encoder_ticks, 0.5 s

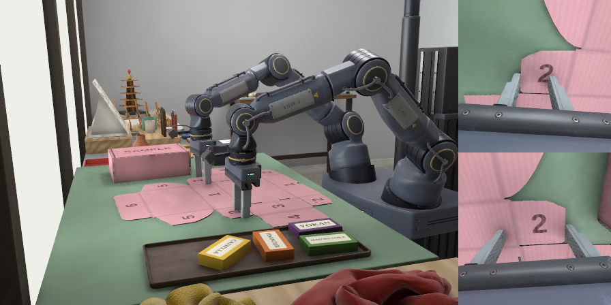R joints -8 51 -1 61 -17 71 14, 608 -153 15, 0 5 -100, -1 -100 -5, 91. L joints -8 50 -3 61 -15 71 11, 609 171 15, 0 -6 -100, 0 -100 6, 42. Torso joints 350. Base. Camera 985 1124 377, -33 -92 -21, -94 35 -2
1956,2625,2042,2743,1849,2861,2210,91,1962,2615,2011,2747,1878,2854,2168,42,350,0,0,2048

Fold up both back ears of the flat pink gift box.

1953,2588,2052,2791,1844,2815,2191,90,1957,2582,2020,2789,1873,2814,2151,41,350,0,0,2048
